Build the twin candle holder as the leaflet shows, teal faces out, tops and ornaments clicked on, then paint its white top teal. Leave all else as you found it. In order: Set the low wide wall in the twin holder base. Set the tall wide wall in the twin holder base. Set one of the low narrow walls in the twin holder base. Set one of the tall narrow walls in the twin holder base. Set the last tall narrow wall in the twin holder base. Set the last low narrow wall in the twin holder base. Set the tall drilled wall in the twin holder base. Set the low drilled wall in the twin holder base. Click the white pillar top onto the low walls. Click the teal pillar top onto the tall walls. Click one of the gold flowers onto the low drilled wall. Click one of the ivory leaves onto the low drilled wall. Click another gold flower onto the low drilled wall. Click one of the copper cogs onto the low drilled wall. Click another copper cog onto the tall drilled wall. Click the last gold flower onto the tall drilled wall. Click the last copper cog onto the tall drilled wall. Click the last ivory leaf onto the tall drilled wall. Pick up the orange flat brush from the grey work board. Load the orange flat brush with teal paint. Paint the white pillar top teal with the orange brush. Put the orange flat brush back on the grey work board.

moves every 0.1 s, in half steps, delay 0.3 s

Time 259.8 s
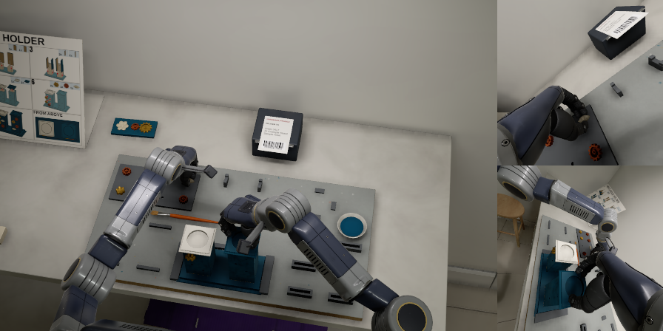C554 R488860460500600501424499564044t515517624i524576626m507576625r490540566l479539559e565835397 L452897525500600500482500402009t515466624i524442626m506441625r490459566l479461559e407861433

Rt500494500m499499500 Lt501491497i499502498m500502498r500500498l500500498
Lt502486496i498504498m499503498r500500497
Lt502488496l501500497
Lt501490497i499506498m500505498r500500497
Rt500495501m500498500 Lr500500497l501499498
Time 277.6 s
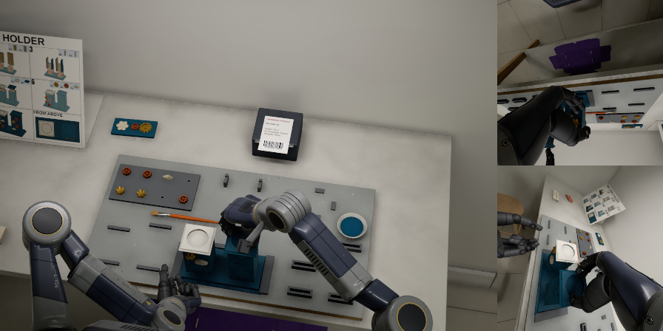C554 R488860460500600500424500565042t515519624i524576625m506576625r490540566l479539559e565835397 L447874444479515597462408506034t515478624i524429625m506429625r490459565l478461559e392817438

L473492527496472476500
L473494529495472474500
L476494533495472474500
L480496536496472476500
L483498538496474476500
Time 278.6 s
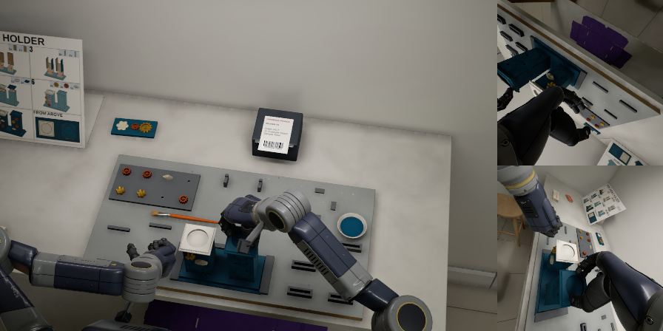C554 R488860460500600500424500565042t515519624i524576625m506575625r490540566l479539559e565835397 L431871459446541574426435482034t515478624i524429625m506429625r490460566l479461560e366824429

L490504543498474476500
Rt499492500 L492504542495472474500
L492504542495472474500
Rm501503501 L494506542498474476500
Rm501503501 L494506542498474476500
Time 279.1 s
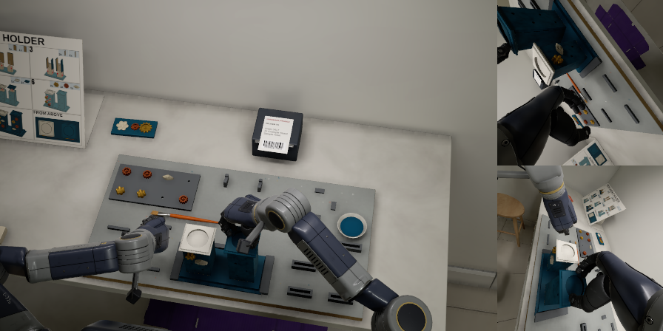C554 R488860460500600500424500565042t515519624i524576625m506575625r490540566l479539559e565835397 L427873470441557557420453464034t515478624i524429625m506429625r490460566l479461560e361830426

L494506542495474474500
L495508542495472474500
L495508542498472476500e504516501
L496508543498474476500
L495510542496474476500
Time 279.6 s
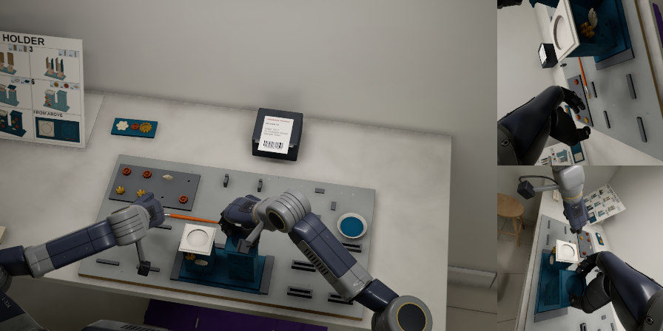C554 R488860460500600500424500565042t515518624i524576625m506575625r490540566l479539559e565835397 L425875481444574538422470444034t515478624i524429625m506429625r490460566l479461560e360837425

Rt498493501 L497512541495474474500
Ri499500501 L497510541497472474500
L497510541498472476500
L497512541498474476500
L497514541497474474500
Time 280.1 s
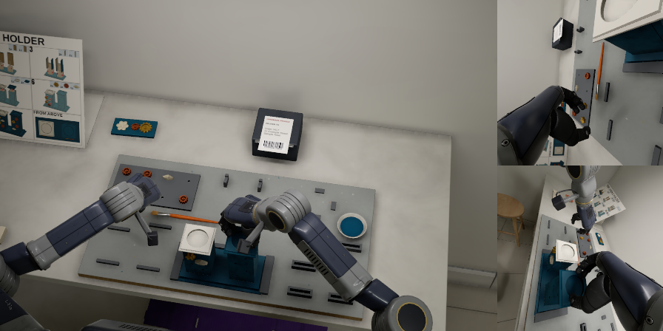C554 R488860460500600500424500565042t515518624i524576625m506575625r490540566l479539559e565835397 L424879492455587522434485426034t515478624i524429625m506429625r490460566l479461560e362843425

Rm500503501 L497514539496472476500e513510506
Rt499494501 L497514539496472476500
L497516539498472476500
Rm500502501 L499520537497474474500
Ri501500499 L498520533496474476500
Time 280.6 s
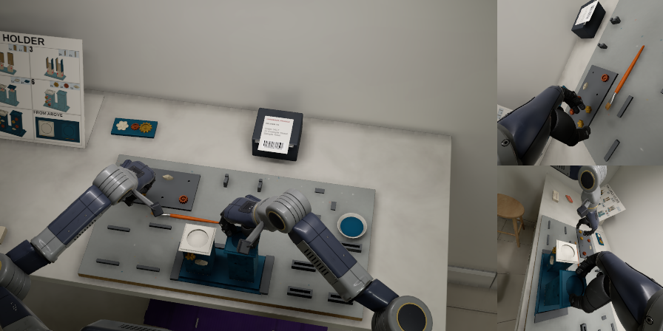C554 R488860460500600500424499565042t515518624i523575626m507576625r490540566l479539559e565835397 L423883503474596508454495411034t515478624i524429625m506429625r490460566l479461560e366848427

L499520527496476480500
L502516520499482484500
Rt500494500 L501512514500488488500
hold
hold
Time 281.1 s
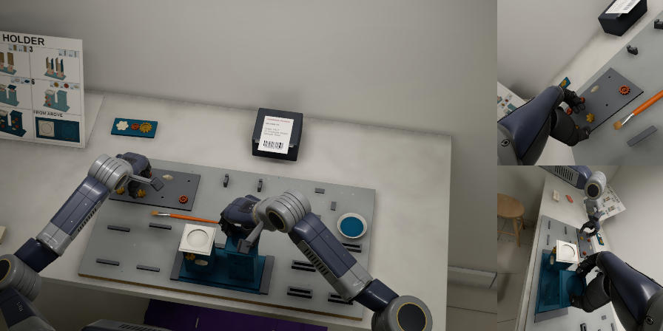C554 R488860459500600500424500564042t515519624i524575625m507576625r490540566l479539559e565835397 L423888513494600500477499403034t515478624i524429625m506429625r490460566l479461560e370852428

Rt500494501
hold
hold
Rm499501501 L500516500
L500530500
Rt501494501 L500534498
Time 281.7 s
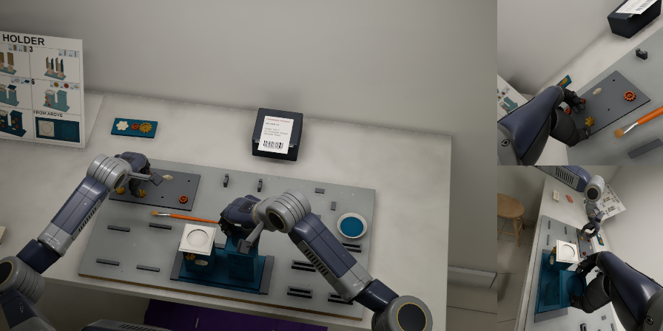C554 R488860459500600501423499564042t515518624i524575625m507576625r490540566l479539559e565835397 L423890515500600500482500402034t515478624i524429625m506429625r490460566l479461560e371854428

L500530498
Rm500501501 L500518498
hold
hold
Lt500496500i500504500m500504500
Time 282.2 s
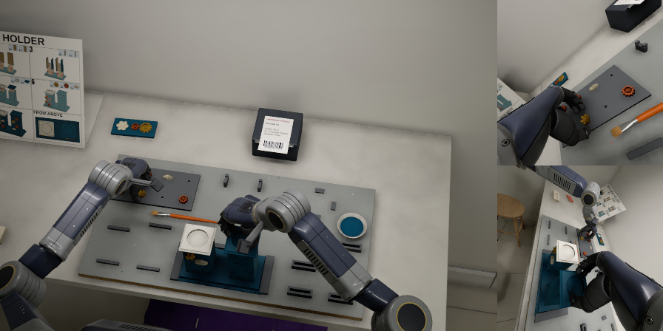C554 R488860459500600500423500564042t514518624i524575625m506576625r490540566l479539559e565835397 L423896515500600500482500402034t515478624i524429625m506429625r490460566l479461560e371857426

hold
Lt500496500i500505500m500504500
Rt502494501 Lt500496500i500505500m500504500
Li500505500m500504500
Lt500496500i500505500m500504500
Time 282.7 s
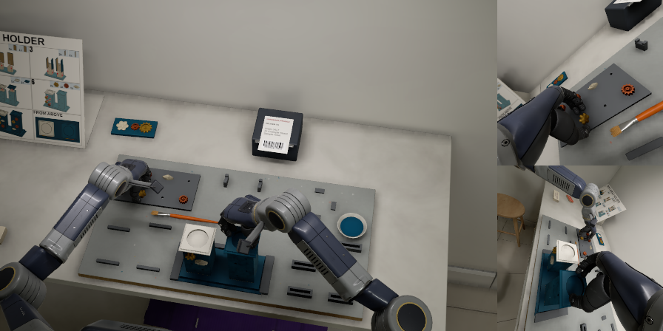C554 R488860459500600500423500564042t515518624i524575625m506576625r490540566l479539559e565835397 L423897515500600500482500402028t515475624i524431625m506432625r490460566l479461560e371858426

Rt502494500 Lt500496500i500505500m500504500
Lt500495500i500505500m500504500
Lt500495500i500501500m500505500
Rm500500501 Lt500498500m500499500
Lt500496499i499504499m500501499
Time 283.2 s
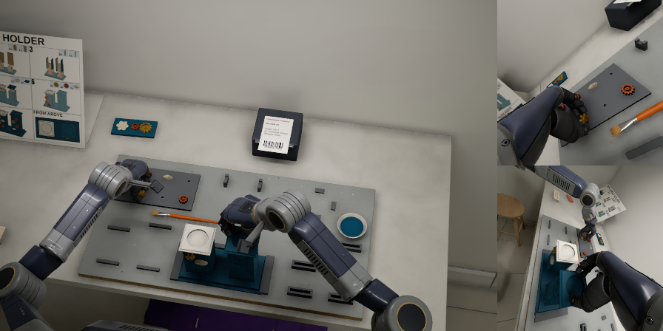C554 R488860459500600500423500564042t515518624i524575625m506576625r490540566l479539559e565835397 L423897514500600500482500402018t515471624i524438626m506438625r490460566l479461560e371858426

L502502500t501492497i499507498m500504498r500499498l500500498
Rt502495501 Lt501489497i499508498m500506498r500500497
Lt501489497l501500497
Rt502496501 Lt501489497m500505498r500500497
Lr500500497l501499497
